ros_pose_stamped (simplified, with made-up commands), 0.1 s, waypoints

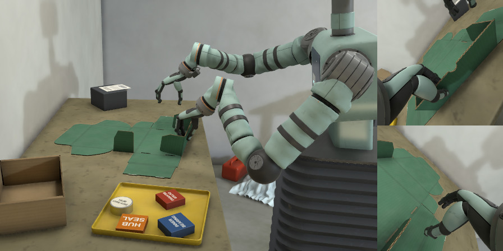R 586 -143 103, 3 2 -100, 100 -1 3, 60, tips 13 3 104, 17 75 105, 3 76 105. L 494 50 45, 7 -1 -100, -100 7 -7, 0, tips 14 -30 104, 19 -44 106, 3 -43 105. Base. Camera 307 1300 537, 13 -93 -34, -99 -15 4
right_pose: {position: {x: 0.5856, y: -0.1428, z: 0.1032}, orientation: {x: 0.709, y: 0.705, z: 0.017, w: 0.004}}
right_gripper: {position: 0.0599}
right_thumb: {thumb_x: 0.0128, thumb_y: 0.0030, thumb_z: 0.1044}
right_index: {index_x: 0.0174, index_y: 0.0752, index_z: 0.1054}
right_middle: {middle_x: 0.0030, middle_y: 0.0759, middle_z: 0.1051}
left_pose: {position: {x: 0.4936, y: 0.0504, z: 0.0452}, orientation: {x: -0.683, y: 0.730, z: -0.027, w: 0.024}}
left_gripper: {position: 0.0002}
left_thumb: {thumb_x: 0.0136, thumb_y: -0.0305, thumb_z: 0.1038}
left_index: {index_x: 0.0185, index_y: -0.0436, index_z: 0.1056}
left_middle: {middle_x: 0.0033, middle_y: -0.0430, middle_z: 0.1055}
base: {forward: 0.0000, left: 0.0000, turn_left: 0.000}

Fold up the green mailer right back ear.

right_pose: {position: {x: 0.6084, y: -0.1595, z: 0.0932}, orientation: {x: 0.709, y: 0.705, z: 0.002, w: 0.005}}
right_gripper: {position: 0.0604}
right_thumb: {thumb_x: 0.0121, thumb_y: 0.0032, thumb_z: 0.1044}
right_middle: {middle_x: 0.0031, middle_y: 0.0751, middle_z: 0.1054}
left_pose: {position: {x: 0.4936, y: 0.0504, z: 0.0431}, orientation: {x: -0.688, y: 0.725, z: -0.024, w: 0.022}}
left_gripper: {position: 0.0028}
left_thumb: {thumb_x: 0.0136, thumb_y: -0.0295, thumb_z: 0.1038}
left_index: {index_x: 0.0185, index_y: -0.0456, index_z: 0.1056}
left_middle: {middle_x: 0.0033, middle_y: -0.0460, middle_z: 0.1055}
base: {forward: -0.0001, left: 0.0001, turn_left: 0.000}
